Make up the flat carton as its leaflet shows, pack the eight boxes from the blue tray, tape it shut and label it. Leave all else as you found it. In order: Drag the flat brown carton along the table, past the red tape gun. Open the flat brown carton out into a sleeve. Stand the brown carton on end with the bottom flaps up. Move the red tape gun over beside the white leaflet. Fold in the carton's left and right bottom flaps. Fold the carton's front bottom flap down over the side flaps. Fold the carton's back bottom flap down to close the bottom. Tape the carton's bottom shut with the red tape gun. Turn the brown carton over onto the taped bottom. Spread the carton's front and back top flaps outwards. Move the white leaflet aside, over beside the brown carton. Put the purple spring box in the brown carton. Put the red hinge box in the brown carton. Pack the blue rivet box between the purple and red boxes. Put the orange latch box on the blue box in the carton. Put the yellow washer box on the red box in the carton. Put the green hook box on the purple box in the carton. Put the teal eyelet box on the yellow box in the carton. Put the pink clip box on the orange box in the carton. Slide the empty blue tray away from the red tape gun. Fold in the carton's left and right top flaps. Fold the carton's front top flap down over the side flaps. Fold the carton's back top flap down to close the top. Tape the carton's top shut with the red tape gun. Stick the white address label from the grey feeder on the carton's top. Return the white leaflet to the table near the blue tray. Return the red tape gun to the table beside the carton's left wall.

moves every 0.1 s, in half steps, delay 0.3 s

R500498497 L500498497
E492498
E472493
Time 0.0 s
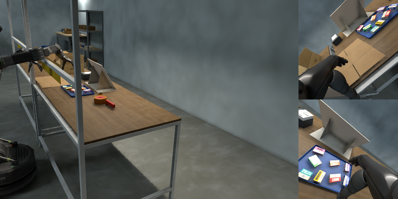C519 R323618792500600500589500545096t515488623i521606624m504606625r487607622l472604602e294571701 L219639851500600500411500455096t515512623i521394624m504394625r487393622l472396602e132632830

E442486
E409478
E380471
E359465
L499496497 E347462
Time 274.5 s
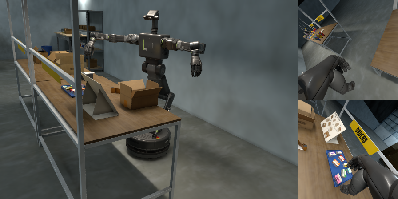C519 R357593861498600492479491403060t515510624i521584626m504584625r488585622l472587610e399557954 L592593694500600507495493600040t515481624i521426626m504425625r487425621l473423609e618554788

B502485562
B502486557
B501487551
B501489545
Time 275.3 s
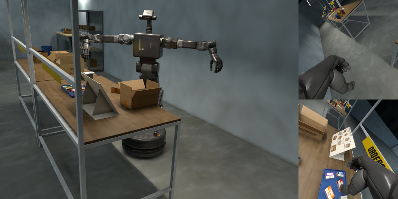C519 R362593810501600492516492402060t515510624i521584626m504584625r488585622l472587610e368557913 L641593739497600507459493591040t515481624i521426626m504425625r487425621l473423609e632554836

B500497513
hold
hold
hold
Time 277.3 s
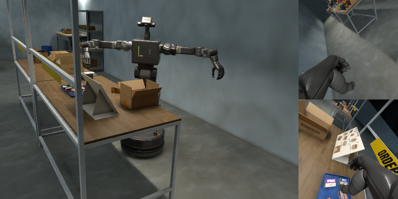C519 R366612798502600492525492403060t515510624i521584626m504584625r488585622l472587610e362570901 L651612753497600506451493587040t515481624i521426626m504425625r487425621l473423609e633572848

R498530500e502518500 L500530500e500532502
R500516500e502516502 Le500522502
R500504500e501510504
hold
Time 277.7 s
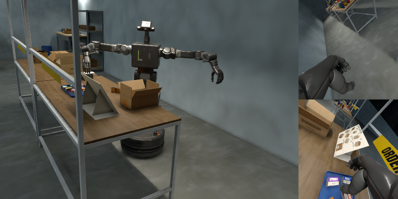C519 R366622798502600492525492403060t515510624i521584626m504584625r488585622l472587610e363575901 L651622753497600507451492587040t515481624i521426626m504425625r487425621l473423609e633580848

R498500500 L500500500500500500500
L500502500
hold
E498500
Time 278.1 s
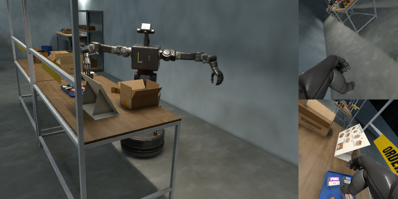C519 R367623798502600492525491403060t515510624i521584626m504584625r488585622l472587610e363577902 L651624753497600507451493587040t515481624i521426626m504425625r487425621l473423609e633583848

E481497
E454492
E429487
E421485
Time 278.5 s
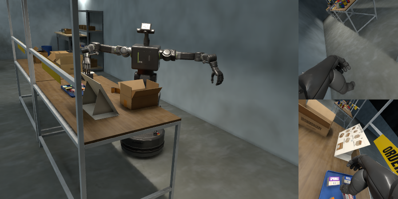C519 R366623798502600492525492403060t515510624i521584626m504584625r488585622l472587610e363577901 L651624753496600506451493587040t515481624i521426626m504425625r487425621l473423609e633582849

E437488
hold
hold
hold
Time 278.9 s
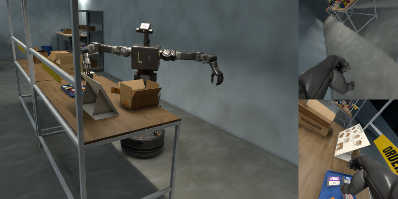C519 R366623798502600492525492403060t515510624i521584626m504584625r488585622l472587610e363577901 L651624753496600506451493587040t515481624i521426626m504425625r487425621l473423609e633582849

hold
hold
hold
R499502498500498500500
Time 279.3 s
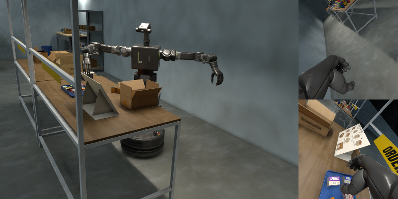C519 R366623798502600492525492403060t515510624i521584626m504584625r488585622l472587610e363577901 L651624753496600506451493587040t515481624i521426626m504425625r487425621l473423609e633582849

R500516496501486502500t500499500
R496532490504474502500
R496542486506468501500
R495544484507468503500
R496544486507468503500
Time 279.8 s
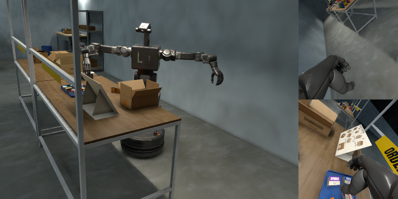C519 R367625797502600492530492405060t515509624i521584626m504584625r488585622l472587610e362579901 L651624753496600506451493587040t515481624i521426626m504425625r487425621l473423609e633582849

R497544488507466503500
R497548488505466504500
R497554488504470502500
R497572492504480502500
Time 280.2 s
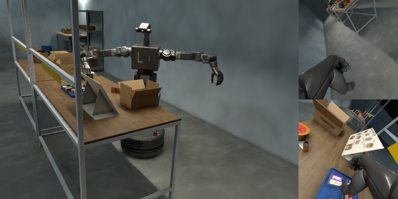C519 R366634795501600497551497414060t515509624i521584626m504584625r488585622l472587610e362595892 L651624753496600506451493587040t515481624i521426626m504425625r487425621l473423609e633583849

R500582496503490501500
R500562500
hold
R498502501498500501500
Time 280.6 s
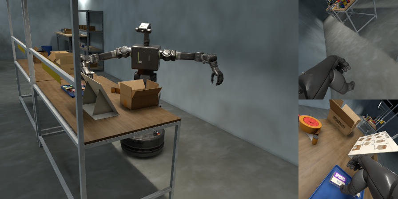C519 R365647793500600500566500425060t515509624i521584626m504584625r488585622l472587610e364605883 L651624753496600506451493587040t515481624i521426626m504425625r487425621l473423609e633582849

hold
hold
R500526500
R500552500
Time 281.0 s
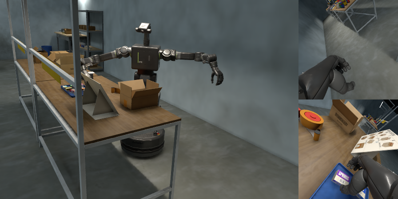C519 R365653793500600500567500425060t515509624i521584626m504584625r488585622l472587610e365608883 L651624753496600506451493587040t515481624i521426626m504425625r487425621l473423609e633582849

R500570500
R497562499
R500540500
hold
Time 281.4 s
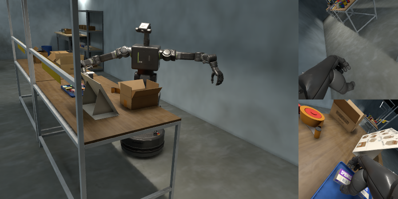C519 R365659793500600500566500425060t515509624i521584626m504584625r488585622l472587610e365610883 L651624753496600506451493587040t515481624i521426626m504425625r487425621l473423609e633582849

R500500500
hold
hold
hold
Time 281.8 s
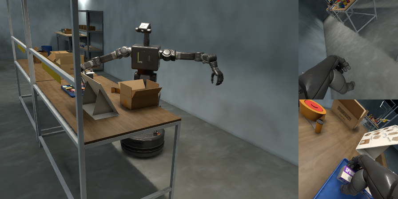C519 R365666793500600500566500425060t515509624i521584626m504584625r488585622l472587610e367613883 L651624753496600506451493587040t515481624i521426626m504425625r487425621l473423609e633582849

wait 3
Rt500505500i500496500m500495500r500495500l500496500
hold
Rt500505500i500495500m500495500r500495500
Rt500504500i500495500m500495500r500495500l500497500
Rt500504500i500495500m500495500r500495500l500496500
Rt500504500i500495500m500495500r500495500
Rt500504500i500495500m500495500r500495500l500497500
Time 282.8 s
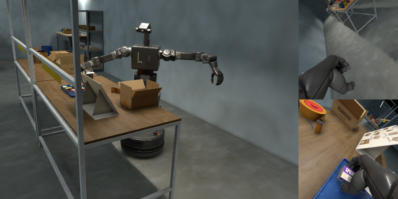C519 R365666793500600500566500425052t515513624i521580626m504580625r488581622l472583610e367613883 L651624753496600506451493587040t515481624i521426626m504425625r487425621l473423609e633582849

Rt500504500i500494500m500495500r500495500l500497500
Rt500504500i500494500m500495500r500495500l500496500
Rt500501500i500499500m500499500r500494500l500495500
Rt500507499i500498499l500492500
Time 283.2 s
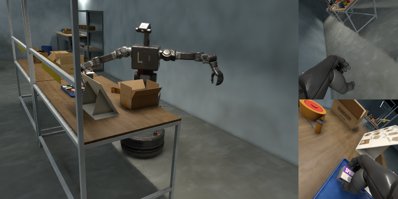C519 R365666793500600500566500425041t515518624i521574626m504574625r488575622l472579610e367613883 L651624753496600506451493587040t515481624i521426626m504425625r487425621l473423609e633582849

R500500500t500513498i500496499m500499499r500498499
Rt500515497i500494498m500497498r500498499
Rm500497499
Rt500514497i500492498m500496499r500498500l500498500
